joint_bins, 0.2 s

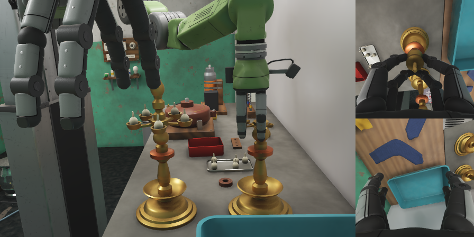R joints 46 -7 95 29 109 160 -27, 385 -513 342, 0 0 -100, 0 100 0, 126, tips 18 -74 147, 18 74 147, -18 74 147, -18 -74 147. L joints -39 18 35 52 132 131 -94, 481 -128 181, 1 0 -100, 9 -100 0, 23, tips 19 19 144, 18 -20 145, -18 -4 145, -18 4 145. Torso joints 817. Base. Camera 540 -766 391, -31 91 -27, 95 31 -6

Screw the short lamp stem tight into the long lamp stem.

128 128 128 128 128 128 128 255 128 128 128 128 128 128 128 128 128 128 128 128 128 128 129 127 128 128 119 18 128 128 128 128 128 128 128 128 128 128 128 128 128 128 128 128
